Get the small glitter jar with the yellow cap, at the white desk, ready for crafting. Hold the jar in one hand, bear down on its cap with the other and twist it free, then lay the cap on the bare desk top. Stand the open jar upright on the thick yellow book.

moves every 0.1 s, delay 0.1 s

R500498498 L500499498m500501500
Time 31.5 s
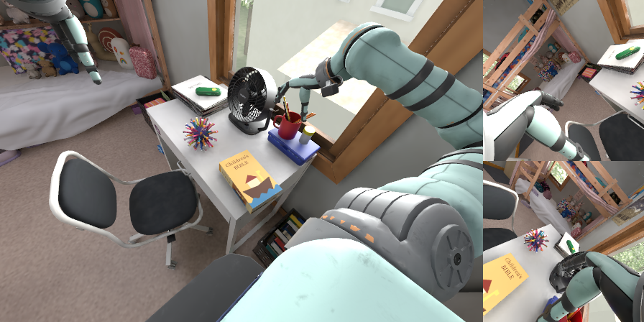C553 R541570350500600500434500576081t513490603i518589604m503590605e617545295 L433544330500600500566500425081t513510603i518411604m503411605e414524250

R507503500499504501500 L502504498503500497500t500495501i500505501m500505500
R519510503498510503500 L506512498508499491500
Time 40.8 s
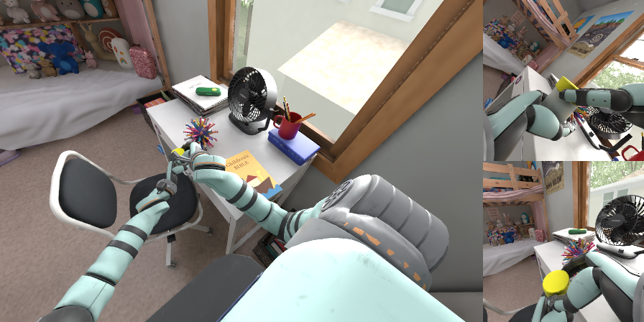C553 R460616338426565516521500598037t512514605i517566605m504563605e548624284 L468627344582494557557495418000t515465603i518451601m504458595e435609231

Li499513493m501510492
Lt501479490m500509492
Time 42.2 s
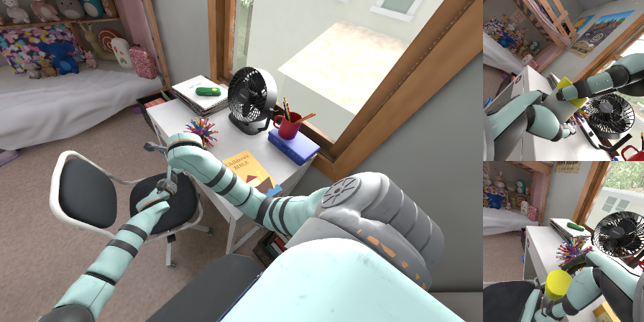C553 R460615339468595506521501598062t513503605i517577605m504577605e522617293 L468627344582494557557495418000t514470605i519459595m505469587e435609231

R496496499494499474500e455484491
R497497498496500480500e470486496
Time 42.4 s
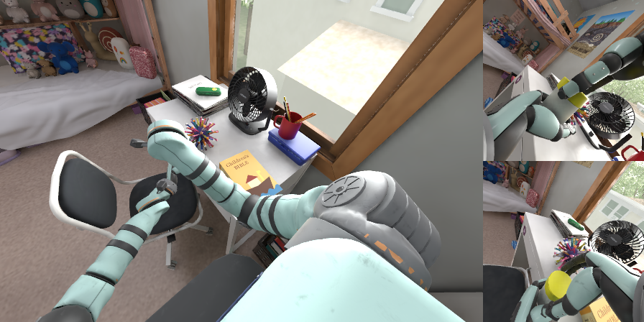C553 R459615339489599500520502598061t513502605i517576605m504576605e513614291 L468627344582494557557495418000t514470605i519459595m505469587e435609231

R498498498497500487500t500501500
R500498499499500493500
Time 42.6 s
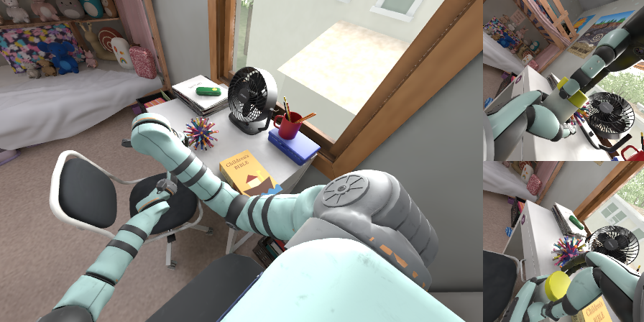C553 R459614339500600498521502598061t513502605i517576605m504576605e510612290 L468627344582494557557495418000t514470605i519459595m505469587e435609231

R501499499500500498500
hold
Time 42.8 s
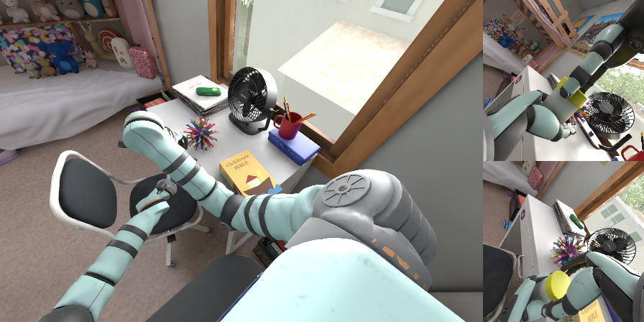C553 R459614338507600497521502598061t513503605i517576605m504576605e507611289 L468627344582494557557495418000t514470605i519459595m505469587e435609231

hold
hold
R500498499
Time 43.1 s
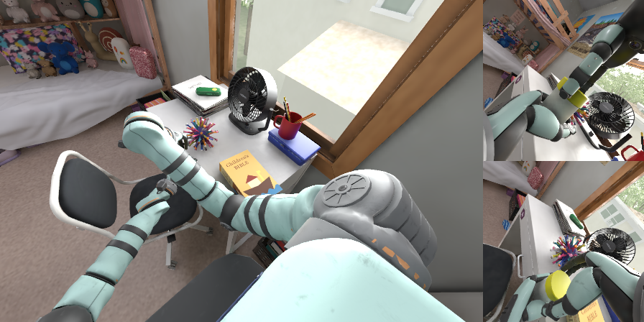C553 R459614338506600497521502598060t513503605i517576605m504576605e508611289 L468627344582494557557495418000t514470605i519459595m505469587e435609231

R501498499500500501500t500505500i500496500m500495500
R502498500500500502500
R502498500500500502500i500496500m500495500
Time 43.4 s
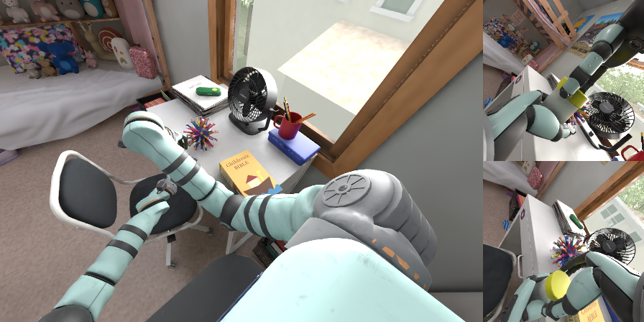C553 R459614338506600497521502598059t513504605i517575605m504575605e508611289 L468627344582494557557495418000t514470605i519459595m505469587e435609231

Rt500504500i501496500m500495500
R500499499t500504500i501496500m500495500
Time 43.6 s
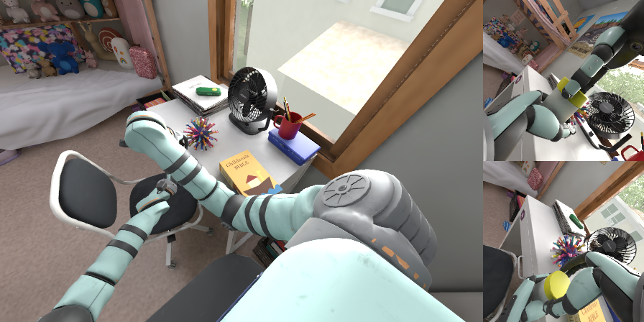C553 R459614339504600497521502598051t513507605i517572605m504571605e508612290 L468627344582494557557495418000t514470605i519459595m505469587e435609231

Rt500504500i500496500m500495500
Rt500504500i500495500m500495500
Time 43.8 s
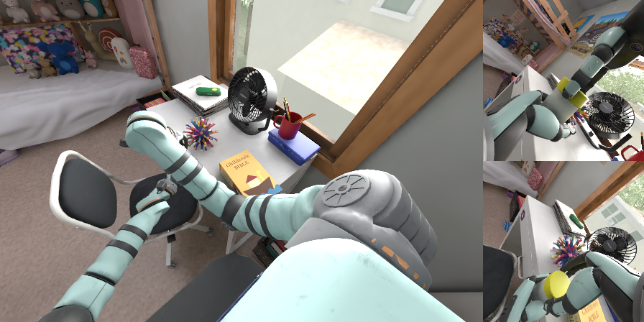C553 R459614339504600497520502598046t513510605i518569605m504568605e508612290 L468627344582494557557495418000t514470605i519459595m505469587e435609231

Rt500504500i500495500m500495500
Rt500499500i500495500m500499500
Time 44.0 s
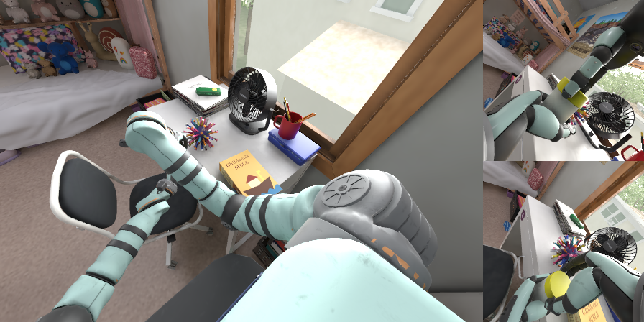C553 R459614339504600497520502598042t513511605i518566606m504565606e508612290 L468627344582494557557495418000t514470605i519459595m505469587e435609231

R501501499t500505499m500498499
R501504499t501519497i499489498m500494498
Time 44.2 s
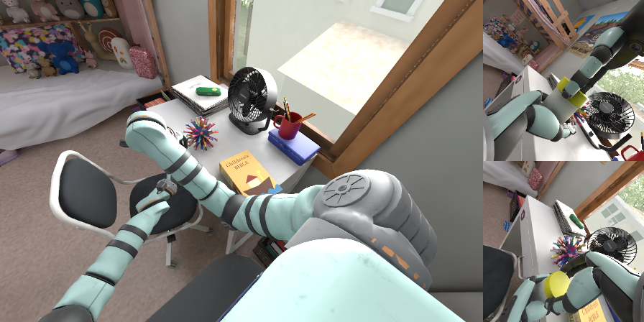C553 R459615339504600497520502598042t513510605i518565606m504565605e509612290 L468627344582494557557495418000t514470605i519459595m505469587e435609231

R501505498t502531492i499482496m500490497
R501505498t502533491i499480495m500490498
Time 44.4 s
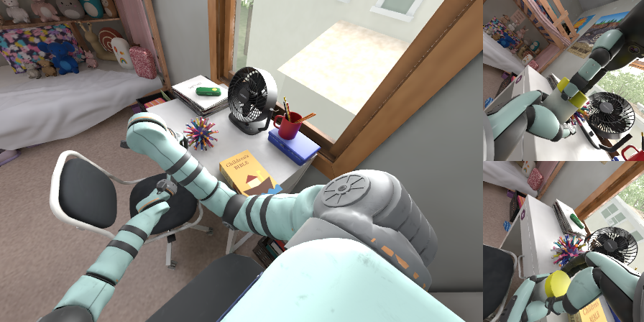C553 R459616339504600497520502598039t513513604i518565605m503564605e509612290 L468627344582494557557495418000t514470605i519459595m505469587e435609231

R501505499t503533490i500479494m500488497
R501505499500496501500i500478494
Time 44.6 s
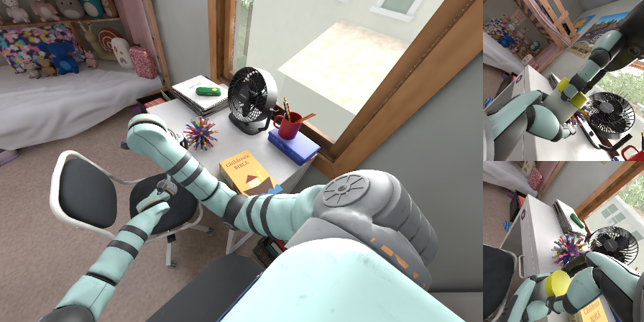C553 R459616339504600497520502598038t513513604i518564605m503563605e510612290 L468628343582493557557495418000t514470605i519459595m505469587e435609231

R501506499499489501500
R501506499499482500500i499480495
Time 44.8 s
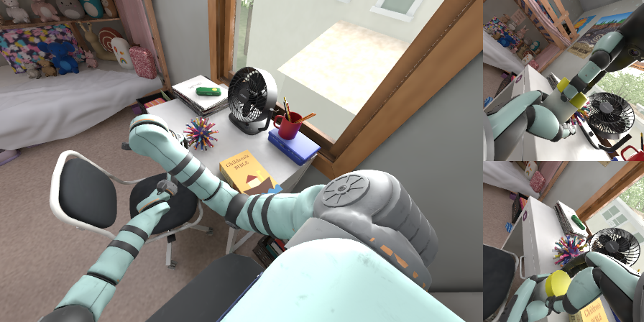C553 R459616339503600497513503599038t515512604i518563605m503562604e513613292 L468628344582493557557495418000t513470605i519459595m505469587e436609231

R501507499499478500500
R501507499498476501500
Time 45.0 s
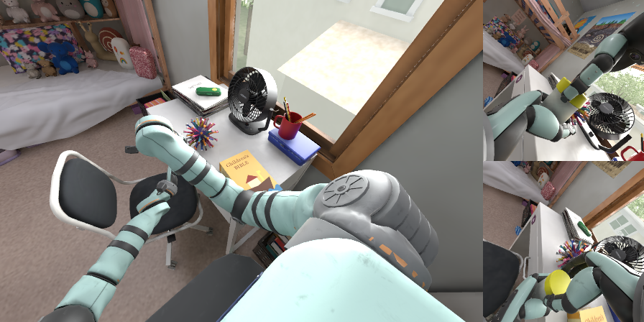C553 R459617339504600497497503600037t519513604i518564605m502561604e518613297 L468628344582492557557494418000t513470605i519459595m505469587e436609231

R501506499498474501500
R501506498499473501500
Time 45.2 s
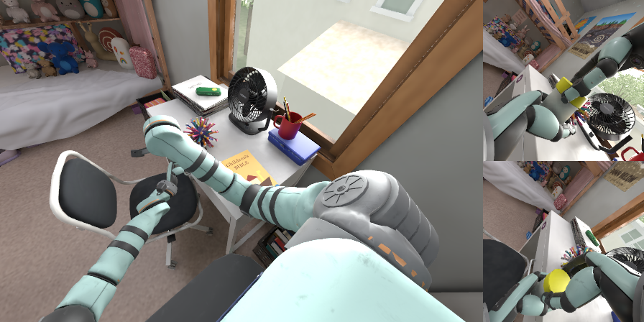C553 R459617339503600497479503598036t525513604i517563605m502559603e524613302 L468628343581492558557494418000t514470605i519459595m505469587e436609231

R501507498498472501500
R500507498498472501500
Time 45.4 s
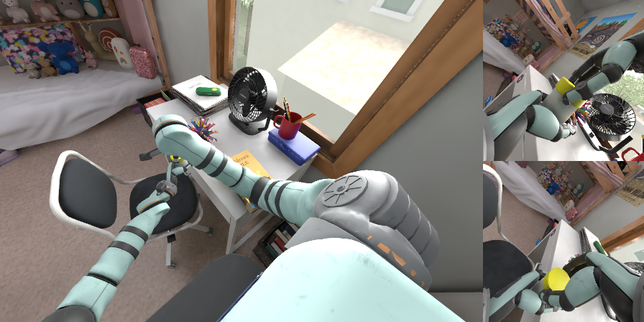C553 R459617339503600498465503593035t527514604i517563605m502558603e527612305 L468628343581492558558494418000t514470605i519459595m505469587e436610230

R500507497498472501500t490532491i501480495
R501507497498470500500
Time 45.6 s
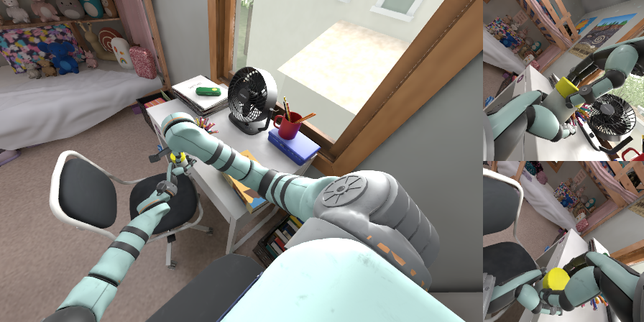C553 R459617339503600497447504585034t527514603i517563605m502558603e533610311 L468628343581492558558494419000t513470605i519459595m505469587e436610230

R501507498498466500500
R501507498498460501500
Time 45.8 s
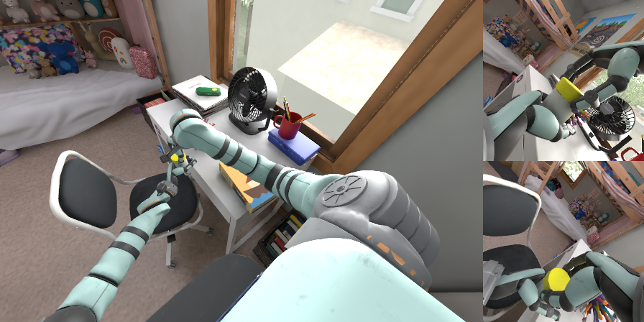C553 R459617339504600497424505565036t525513604i517564605m502559603e541606317 L468628343581491557557494418000t513470605i519460595m505469587e436610230

R501507498498455502500
R501508498498452502500
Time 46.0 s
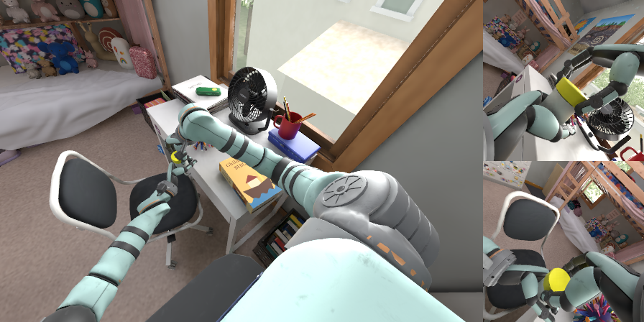C553 R459617339504600497407505536036t524514604i518564605m502560604e545602321 L468628343582491557557495418000t512470605i518460595m505469587e436610230

R501508498498451502500
R501508498498450502500
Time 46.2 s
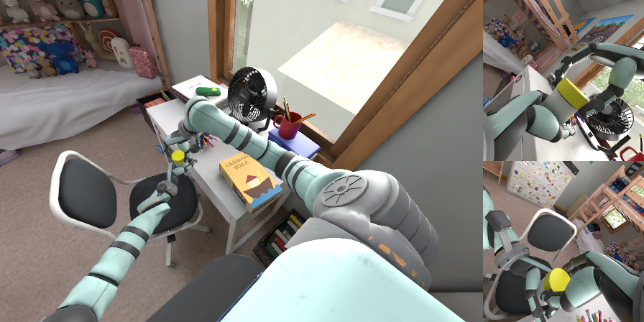C553 R459617339504600497400504500036t524514604i518564605m502560604e546599324 L468628343582491557557495418000t512470605i518460595m505469587e436610230

R501509498498450502500
R501509498498451502500
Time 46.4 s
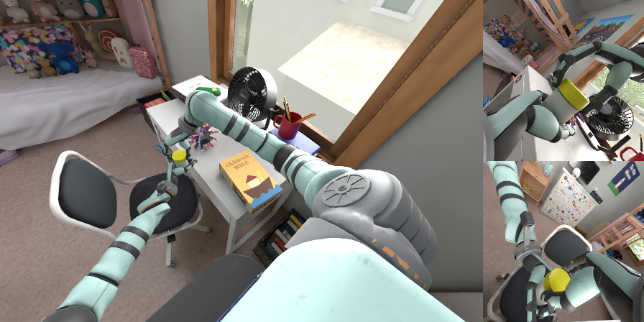C553 R459617339504600497407503463036t524514604i518564605m502560604e543595327 L468628343582491557557495418000t512470605i518460595m505469587e436610230

R502508498498451502500
R502508497498450502500
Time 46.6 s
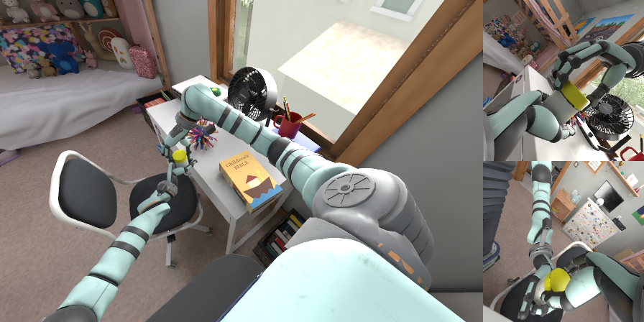C553 R459617339504600497427501432036t523514604i518564605m502560604e537590329 L468628343582491557557495418000t512470605i518460595m505469587e436610230

R501509497498450502500
R501509498499455502500
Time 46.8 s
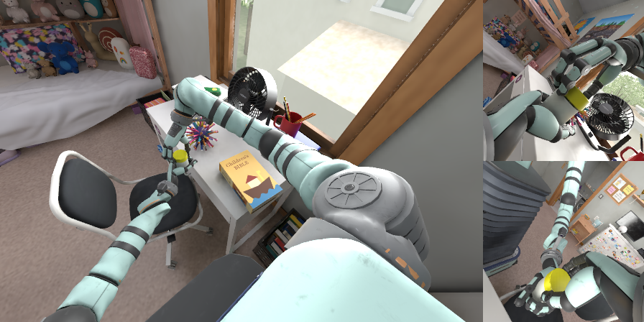C553 R459617338504600497449499414036t523514604i518564605m502560604e533588330 L468628343581492557557495418000t512470605i518460595m505469587e436610230

R502508498499463501500
R502508498499475501500
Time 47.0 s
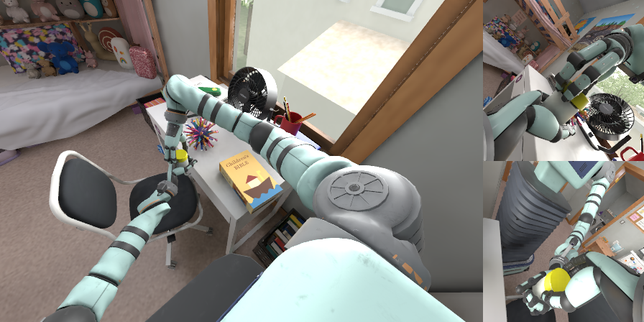C553 R459617338503600497484497401036t523514604i518564605m502560604e523580331 L468628343582491557557495418000t512470605i518460595m505469587e436610230

R502508499500489500500
hold
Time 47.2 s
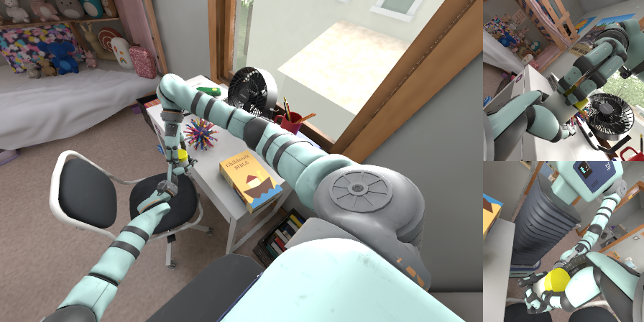C553 R459617338503600497493497400036t523514604i518565605m502561604e521579331 L468628343582491557557494418000t513470605i518460595m505469587e436610230

R503509499500499500500
hold
hold
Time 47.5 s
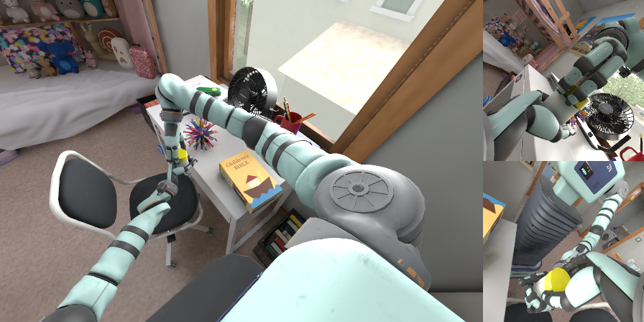C553 R459617338503600497494497400036t523514604i518565605m502561604e520579331 L468628343582491557557494418000t513470605i518460595m505469587e436609231

R501499498t496516497i500489498m501495499
R502498498t501500500i500499500m500499500
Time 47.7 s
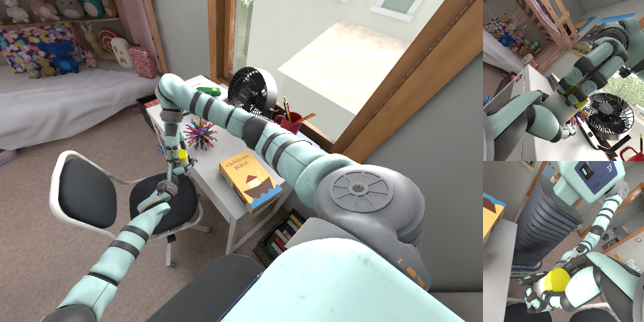C553 R459617338503600497494497400036t523514604i518565605m502561604e521578332 L468627343582491557557494418000t513470605i518460595m505469587e436609231

R502499499t500499500i500501500m500501500
R501496499t500499500i500502500m500502500
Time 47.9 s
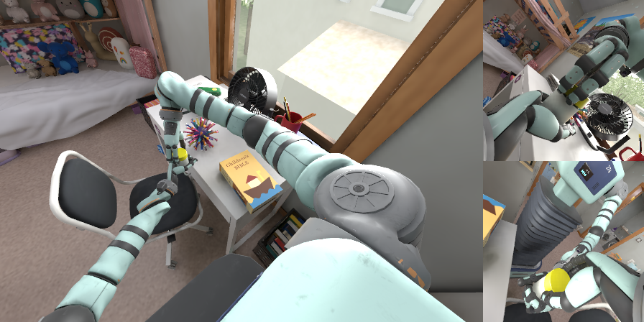C553 R459616338503600497494497400039t524513604i518566605m502561604e521578332 L469626344582492557557495418000t513470605i518460595m505469586e436609231

R501495499t500499500i500502500m500502500
R501496499500502500500t500498500i500502500m500503500
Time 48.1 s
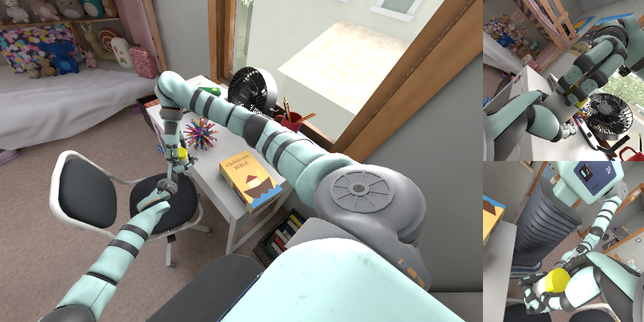C553 R459615339504600497494497400041t523512604i518567605m502563604e521577332 L469626344582493557557495418000t514470605i518460595m505469586e435609230

R501497499500513500500t496492500i500508500m501510500
R500498498501526499500t493492500m501513500
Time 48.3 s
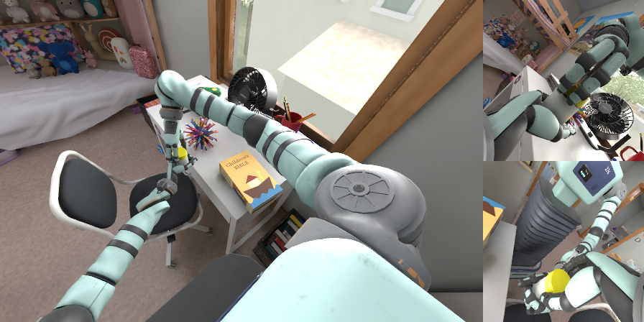C553 R459614339503600497490497401044t523511604i518568605m502565604e523578332 L468626344582494557557495418000t514470605i518460595m505470586e435609230

R500498498502538498500t492494500i500505500m501510500
R501498499502546498500t493498500m501504500e534522496
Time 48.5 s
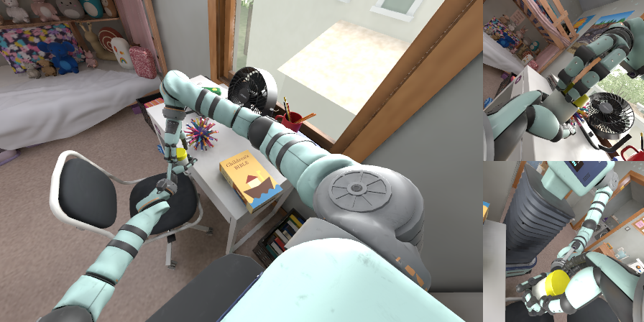C553 R459614338504600497474498403054t520506604i518573605m503571605e526580332 L468627344582494557557495418000t514470605i518460595m505469586e435609230

R501498499502550499500m500500501
R500498499502551499500
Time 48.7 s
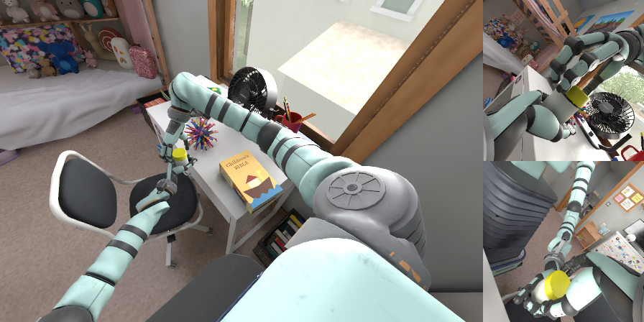C553 R459614338505600497435501424059t515504604i518575605m503576605e538587331 L468627343582494557557495418000t514470605i518460595m505469586e435609230

R500499499502551499500e530516492
R500499499502551499500m500499500
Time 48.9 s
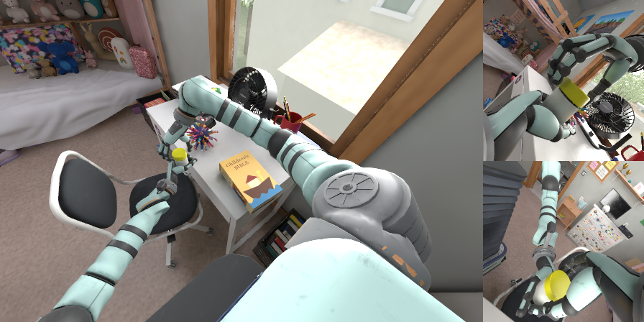C553 R459614339505600497416503446059t514504604i518575605m503575605e541588331 L468627343582494557557495418000t514470605i518460595m505469586e435609230

R500498498502550499500e518509494
R500498498502550499500
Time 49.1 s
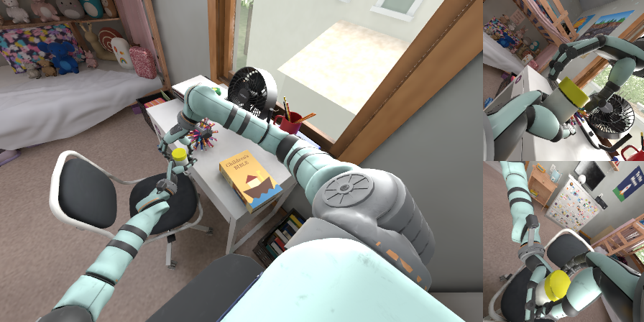C553 R459614339505600497400505493058t513504604i518575605m503575605e549592329 L468627343582494557557495418000t514470605i518460595m505469586e435609230

R500499498502550499500e498506496
R500499498502550499500
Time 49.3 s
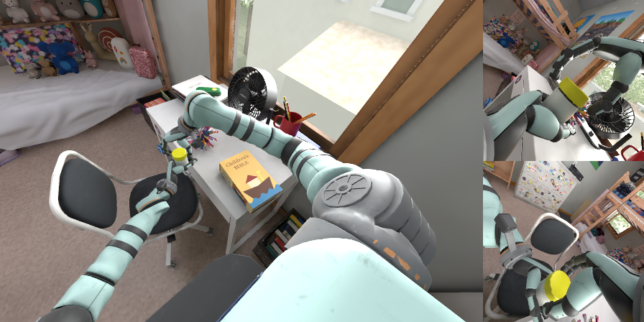C553 R459614339504600496405505531058t513504604i518575605m503575605e549593328 L468627344582494557557495418000t514470605i518460595m505469586e435609230

R500498498502551498500
R499498499503549498500e468508493
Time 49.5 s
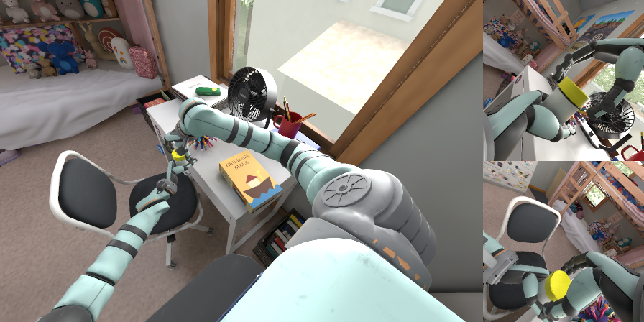C553 R459614339503600495424506564058t513504604i518575605m503575605e545594328 L468627344582494557557495418000t514470605i518460595m505469586e435609231

R499498499503542498500
R500498498502532498500
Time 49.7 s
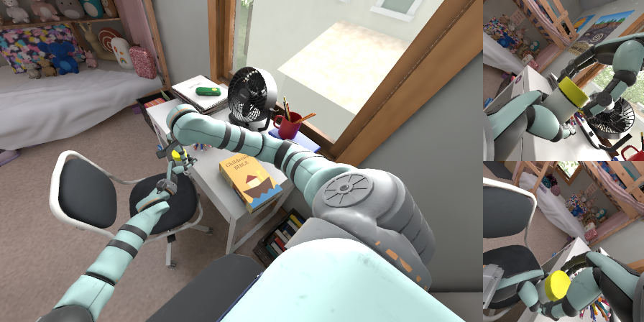C553 R459615339502600496451505587058t513504604i518575605m503575605e538596325 L468627344582494557557495418000t514470605i518460595m505469586e435609231

R500498498502518498500
hold
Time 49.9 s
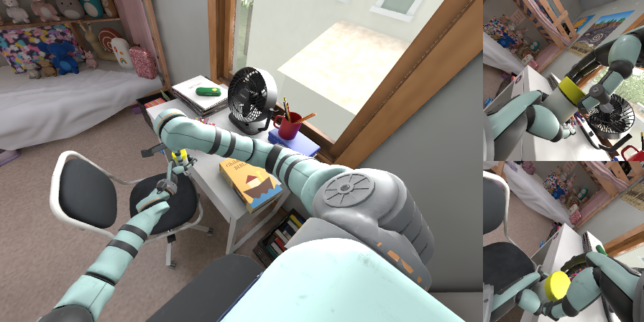C553 R459614339502600496468505595058t513504604i518575605m503575605e535597324 L468627344582494557557495418000t514470605i518460595m505469586e435609231

hold
hold
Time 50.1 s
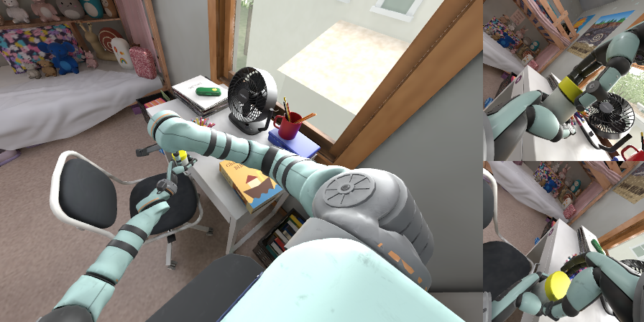C553 R459614339503600497473504596058t513504604i518575605m503575605e534597324 L468627344582494557557495418000t514470605i518460595m505469586e435609231

hold
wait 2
R500499498
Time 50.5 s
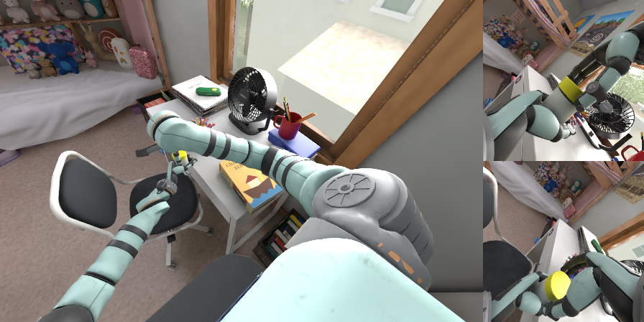C553 R459615339503600497473504596058t513504604i518575605m503575605e533597324 L468627344582494557557495418000t514470605i518460595m505469586e435609231

hold
hold
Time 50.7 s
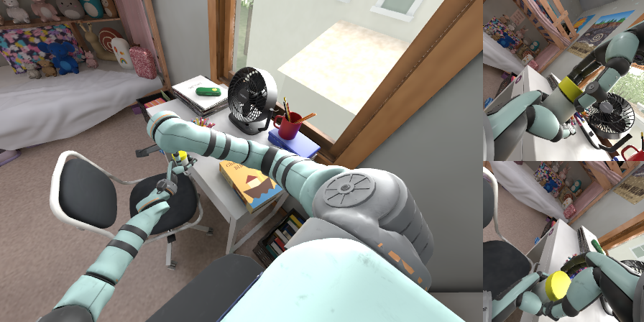C553 R459615339504600497473504596058t513504604i518575605m503575605e533598324 L468627344582494557557495418000t514470605i518460595m505469586e435609231

hold
R501497498500500501500t499508500i500494500m500494500
R502497498t499513500i500488500m500489500
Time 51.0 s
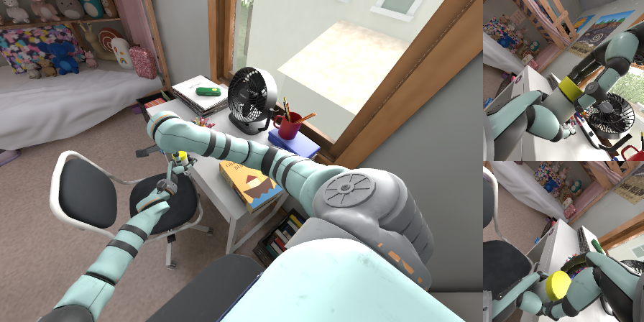C553 R459615338503600497472504596056t513505604i518574605m503574605e534598324 L468627344582494557557495418000t514470605i518460595m505469586e435609231

R501497498501500501500t499514500i500487500m500488500
Rt500511500i500488500m500488500
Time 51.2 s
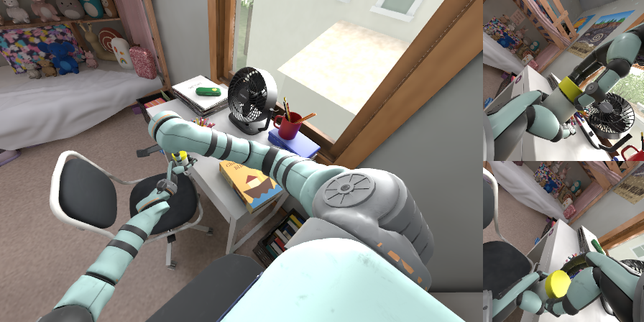C553 R460614338502600497472503596041t512512604i518567605m503566606e534598324 L468627344582494557557495418000t514470605i518460595m505469586e435609231

Rt501502500i500498500m500500499
Rt501511499i499493499m501498499
Rt502520496i499489498m501496498
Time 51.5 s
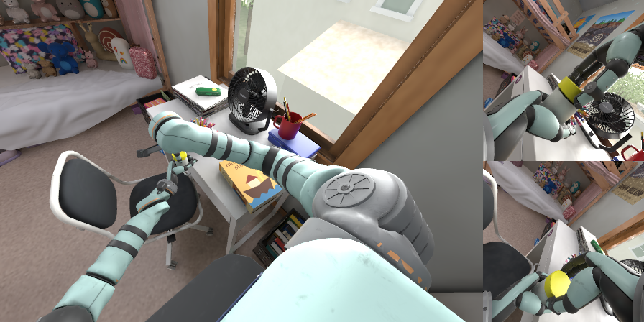C553 R460614338502600497472503596041t513512605i518566606m503566606e534598324 L468627344582494557557495418000t514470605i518460595m505469586e435609230

R501498498500499500500t502522495i499486497m501493498
R501497499500493500500t502523495i500484497m500491498
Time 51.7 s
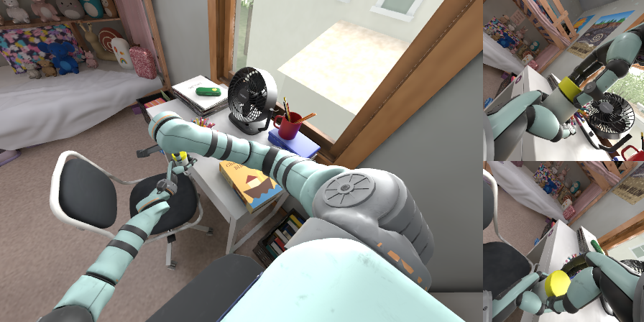C553 R460614338502600497472503596040t513514604i518566606m504566605e535598324 L468627344582494557557495418000t514470605i518460595m505469586e435609231

R500497499500483501500
R500497498499468501500
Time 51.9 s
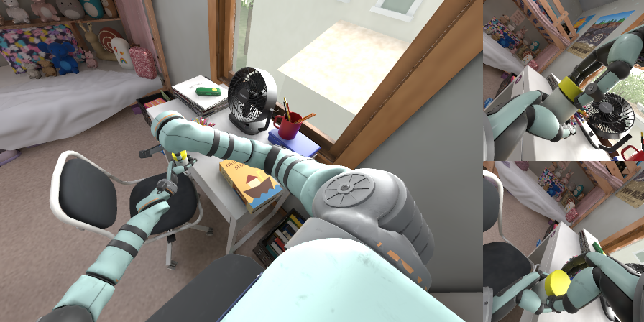C553 R460614338502600498460503592039t513514604i518566606m503565605e538596325 L468627344582494557557495418000t514470605i518460595m505469586e435609231

R500497498498455501500
R501497499498450502500
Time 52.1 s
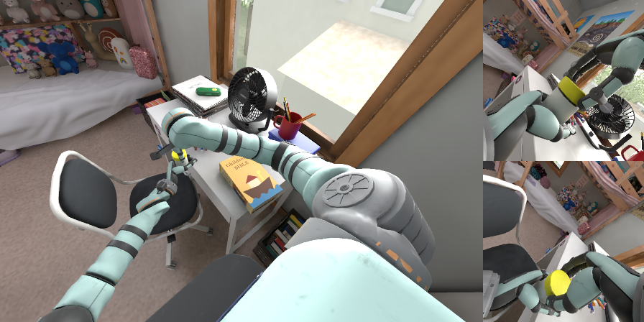C553 R460614338503600497432504574039t513514604i518566606m503565605e544594328 L468627344582494557557495418000t514470605i518460595m505469586e435609230

R501497499499449503500
R500497499499449502500e512495503
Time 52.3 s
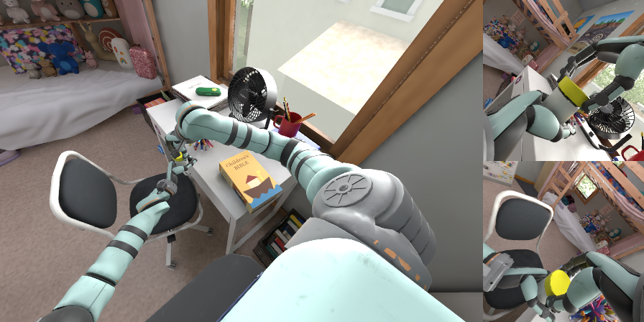C553 R460614338503600498410504542039t513514604i518566606m503565605e550591329 L468627344582494557557495418000t514470605i518460595m505469586e435609230

R499497498498448502500
R499497498498448502500e490494505
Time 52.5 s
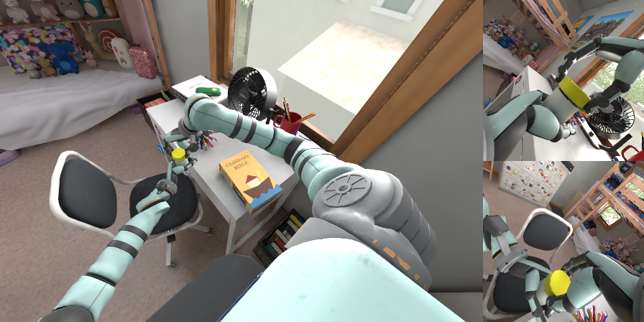C553 R460614338503600498401504514039t513514604i518566606m503565605e551591329 L468627344582494557557495418000t514470605i519460595m505469586e435609230

R500497499498449502500
R500497498499449502500
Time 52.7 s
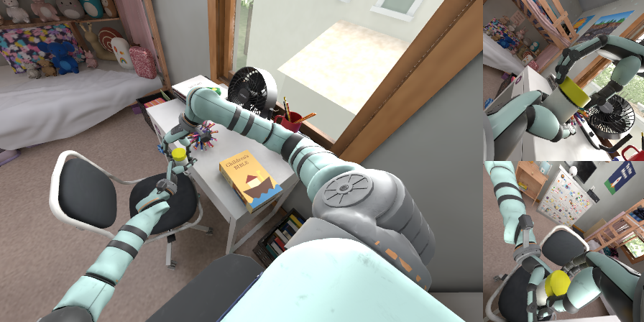C553 R460614338503600497406502466039t513514604i518566606m503565605e547588331 L468627343582494557557495418000t514470605i519460595m505469586e435609230

R500496498499448503500e465488506
R500497498498448502500e460485504
